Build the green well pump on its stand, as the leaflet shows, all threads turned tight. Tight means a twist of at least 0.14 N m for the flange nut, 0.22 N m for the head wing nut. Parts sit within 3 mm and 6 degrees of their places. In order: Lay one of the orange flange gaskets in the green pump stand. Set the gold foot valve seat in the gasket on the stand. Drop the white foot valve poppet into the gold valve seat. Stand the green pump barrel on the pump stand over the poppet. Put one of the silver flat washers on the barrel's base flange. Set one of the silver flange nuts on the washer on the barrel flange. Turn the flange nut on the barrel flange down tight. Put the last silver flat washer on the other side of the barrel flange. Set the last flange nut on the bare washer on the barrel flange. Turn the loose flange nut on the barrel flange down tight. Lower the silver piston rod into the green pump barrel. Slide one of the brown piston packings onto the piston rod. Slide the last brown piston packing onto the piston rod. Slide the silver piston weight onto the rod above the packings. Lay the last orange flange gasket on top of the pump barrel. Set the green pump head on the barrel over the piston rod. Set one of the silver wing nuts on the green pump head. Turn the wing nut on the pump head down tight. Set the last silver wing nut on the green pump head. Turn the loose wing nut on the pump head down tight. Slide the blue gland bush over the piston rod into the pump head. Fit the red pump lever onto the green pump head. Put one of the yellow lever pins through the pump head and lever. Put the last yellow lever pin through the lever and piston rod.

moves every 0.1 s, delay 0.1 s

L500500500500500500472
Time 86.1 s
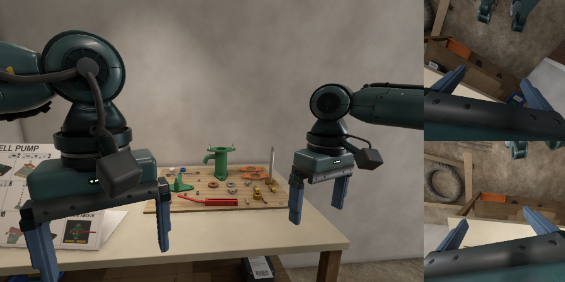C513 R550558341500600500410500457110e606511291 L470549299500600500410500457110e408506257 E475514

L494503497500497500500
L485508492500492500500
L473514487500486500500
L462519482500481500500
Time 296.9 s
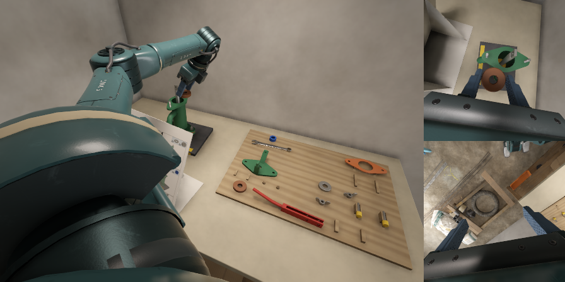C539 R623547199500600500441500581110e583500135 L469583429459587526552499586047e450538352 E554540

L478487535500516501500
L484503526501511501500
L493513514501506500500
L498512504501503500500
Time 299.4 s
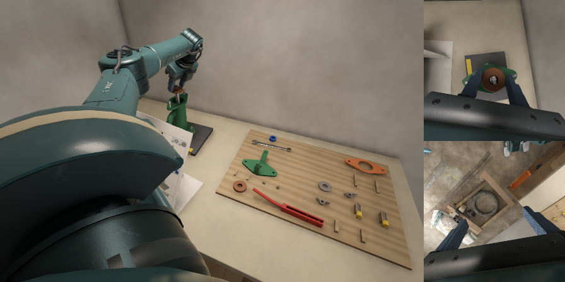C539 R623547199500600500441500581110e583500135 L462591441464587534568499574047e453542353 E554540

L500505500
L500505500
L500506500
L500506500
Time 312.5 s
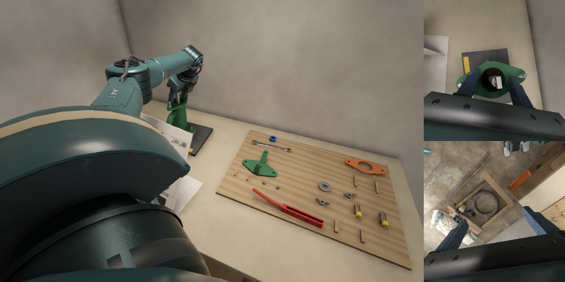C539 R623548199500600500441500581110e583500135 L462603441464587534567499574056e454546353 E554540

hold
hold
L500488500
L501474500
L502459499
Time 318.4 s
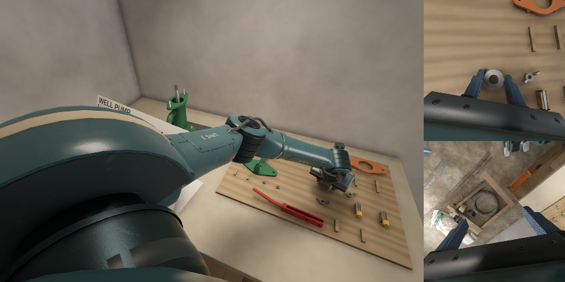C539 R622547199500600500441500581110e583500136 L600642366535587536573499432041e512567336 E554540

L467474519500499500500
L454475526500498500500
L450475528500498500500e450479528
L448475529499498500500
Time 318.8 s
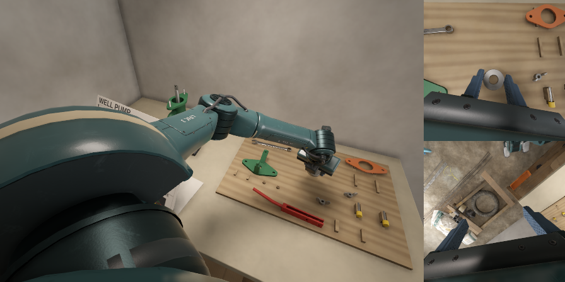C539 R623547199500600500441500581110e583500135 L584632375534586537574499433041e494560348 E554540

L449475529499498500500
L448475529500498500500
L448475529500498500500
L449475529500498500500
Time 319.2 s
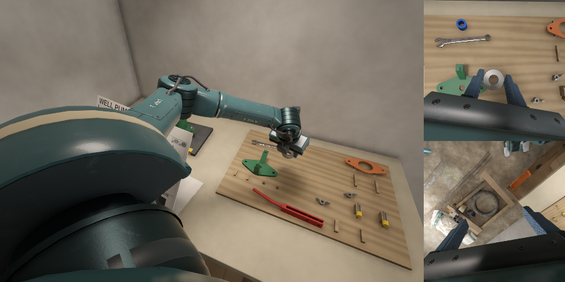C539 R623547199500600500441500581110e583500135 L562622387534586538576499435041e472553353 E554540

L449475529500498501500
L449475528500498501500
L449475528500497500500
L449475528
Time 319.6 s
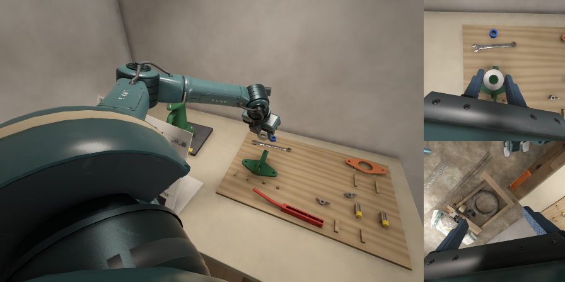C539 R623547199500600500441500581110e583500135 L541611399532586539578499438041e454547353 E554540

L448476529500498500500
L449475529500498500500
L449475529500498500500
L450475528500498500500
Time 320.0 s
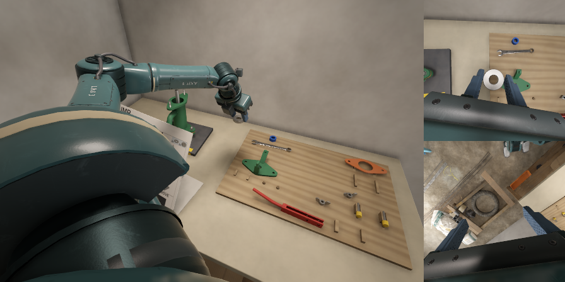C539 R623547199500600500441500581110e583500135 L519601411531586540580499439041e439542348 E554540

L448475529500497501500
L449475529
L449475529500498500500
L449475528500498500500
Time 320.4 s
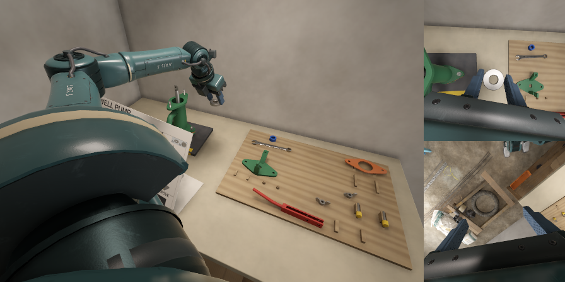C539 R623547199500600500441500581110e583500135 L497590423530587540581499442041e431540344 E554540

L449475528500498500500
L449477529500498500500
L449479529500497500500
L452485527
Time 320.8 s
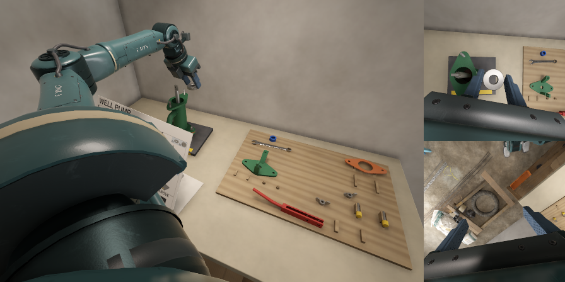C539 R623547199500600500441500581110e583500135 L475580435529586541583498445041e429539343 E554540

L460493522501498501500
L475505514
L489513507
L497511503
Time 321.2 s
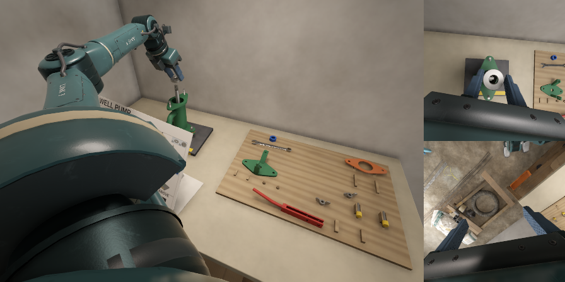C539 R623547199500600500441500581110e583500135 L464581441528586542584499446041e432539345 E554540

L500504501
hold
hold
hold
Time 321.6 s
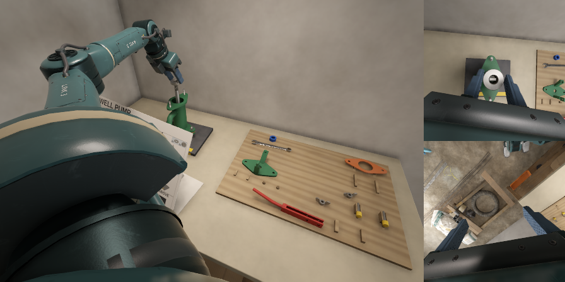C539 R623547199500600500441500581110e583500135 L464582441527586542584500446041e432539345 E554540

L500502500
L500504500
L500506500500500499500
L500506500
L499505500
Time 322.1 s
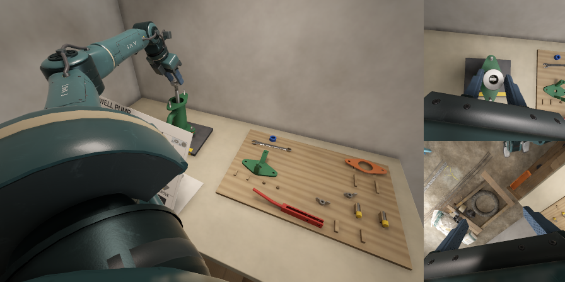C539 R623547199500600500441500581110e583500136 L464584441528586542584499446041e432539345 E554540

L500505499
L500506499
L500506500
L500505500
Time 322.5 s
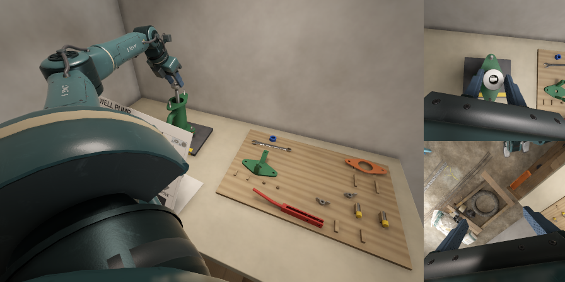C539 R623547199500600500441500581110e583500136 L464587441528586542584499446041e431540345 E554540

L500505500
L500505500
L500506500
L500506500
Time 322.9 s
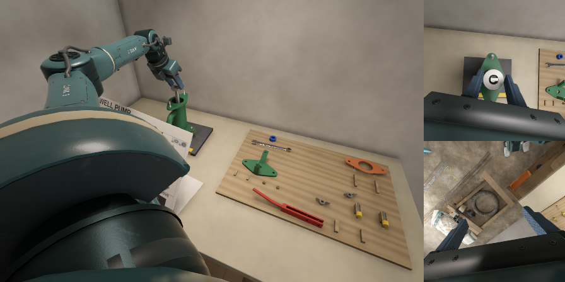C539 R623547199500600500441500581110e583500135 L464589441528586542584499446041e431540345 E554540

L500506500
L500505500
L500506500
L500506500
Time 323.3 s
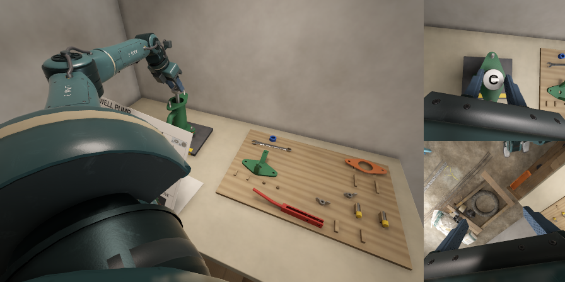C539 R623547199500600500441500581110e583500135 L464592441528586542584499446041e432540345 E554540

L500506500
L500505499
L500505499
L500505500
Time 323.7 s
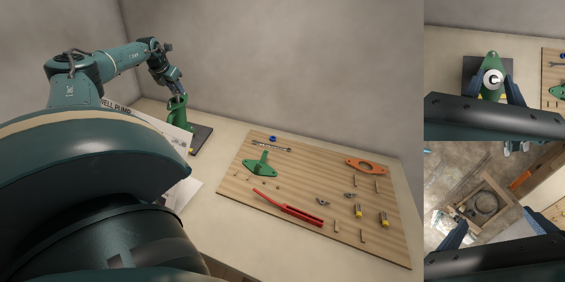C539 R623547199500600500441500581110e583500135 L464594441528586542584499446041e432541345 E554540

L500506500
L500506500
L500505500
L500505500
